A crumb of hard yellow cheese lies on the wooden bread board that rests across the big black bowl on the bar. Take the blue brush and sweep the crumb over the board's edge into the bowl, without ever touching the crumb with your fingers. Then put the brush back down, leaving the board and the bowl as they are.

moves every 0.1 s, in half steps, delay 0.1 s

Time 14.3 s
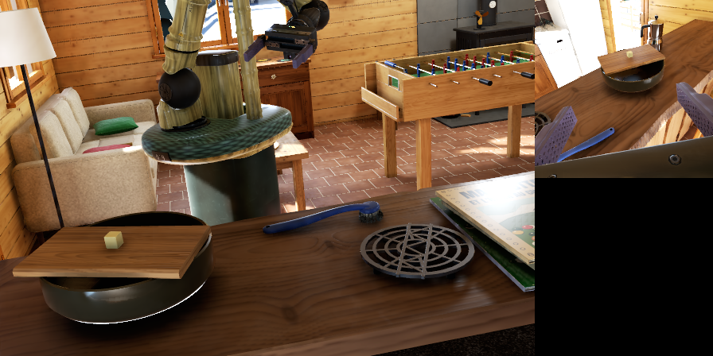C520 R496547570450529418413486548110e464481625

hold
R498506493501502496500
R496516481505504491500
R495528468508508484500
R493536461512512479500
R492540459514514475500
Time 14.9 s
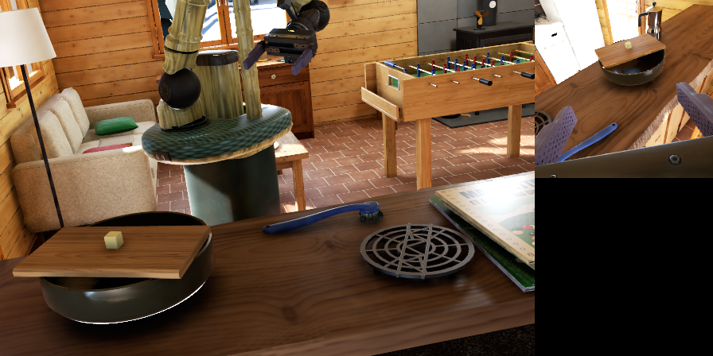C520 R495553564449539423415492552110e464481622

R494540459515516472500
R495538462518516470500
R496534464518516470500
R495532468516516470500
R496532471516516470500
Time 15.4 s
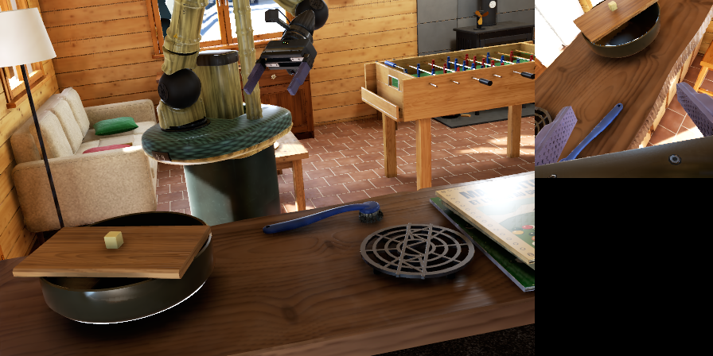C520 R493563553453563439424506565110e461482615

R498532471515516472500
R498532471515514472500
R500530472516514470500
R499530474516516470496
R500530477517516472500
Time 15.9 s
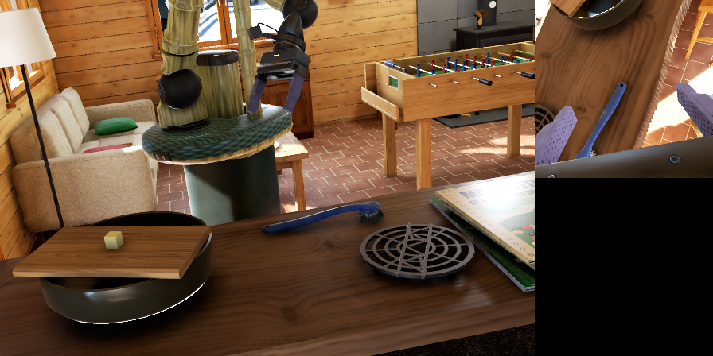C520 R493572546465583456438515577110e457483609

R501530475517516472489
R503530475516516470500
R502530477516516470492
R502530477516516470500
R503532475515516472493
